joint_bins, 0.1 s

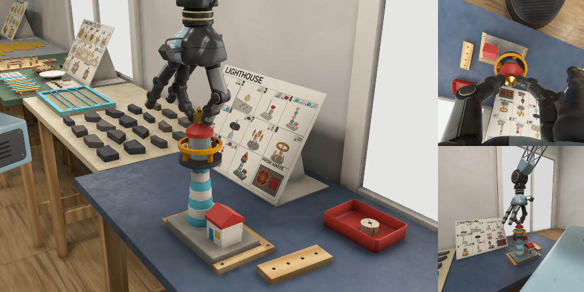R joints 84 25 58 127 -30 44 -90, 462 -274 279, 0 1 -100, 10 100 1, 18, tips 0 -22 175, 30 114 165, 0 19 177, -30 113 166. Torso joints 569. Camera -281 -840 576, 76 53 -37, 57 -82 0

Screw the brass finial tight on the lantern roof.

120 124 118 128 135 126 157 5 128 128 128 128 126 129 128 128 128 128 126 129 128
